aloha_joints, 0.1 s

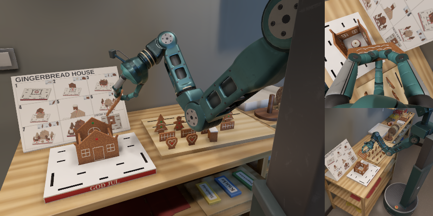R joints -33 36 106 64 -109 93, 429 399 214, 25 59 -77, 85 -52 -12, 3, tips 0 -8 151, 6 4 151, -13 8 152. Torso joints 635. Base. Camera -325 243 448, 93 0 -36, -1 -100 -2
[-0.573, 0.636, 1.857, 1.116, -1.907, 1.631, 0.02, 0.000, -0.008, 0.151, 0.006, 0.004, 0.151, -0.013, 0.008, 0.152, 0.635, 0.000, 0.000, 0.000]

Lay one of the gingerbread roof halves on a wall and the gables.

[-0.669, 0.648, 1.773, 1.154, -1.863, 1.504, 0.00, 0.000, 0.001, 0.147, -0.005, -0.003, 0.144, 0.001, -0.001, 0.145, 0.635, 0.000, 0.000, 0.000]
